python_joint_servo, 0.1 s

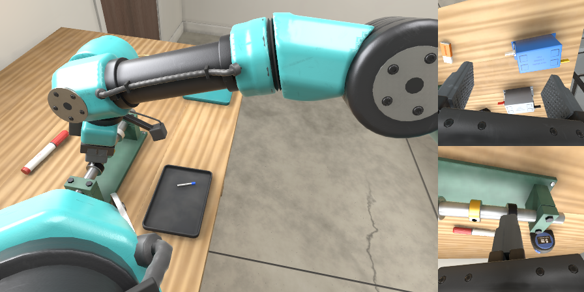R joints -18 72 44 -13 56 -21, 854 11 95, 21 21 -96, -70 72 0, 0. L joints -6 29 108 -27 48 25, 591 274 177, 0 0 -100, 0 100 0, 94. Camera 468 221 516, 35 -61 -71, -84 -54 5
right.servo_j([-0.323, 1.248, 0.774, -0.235, 0.971, -0.367])
right.gripper.move(0.000)
left.servo_j([-0.097, 0.503, 1.889, -0.474, 0.843, 0.432])
left.gripper.move(0.094)

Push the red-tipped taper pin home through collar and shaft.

right.servo_j([-0.320, 1.255, 0.776, -0.236, 0.963, -0.368])
right.gripper.move(0.001)
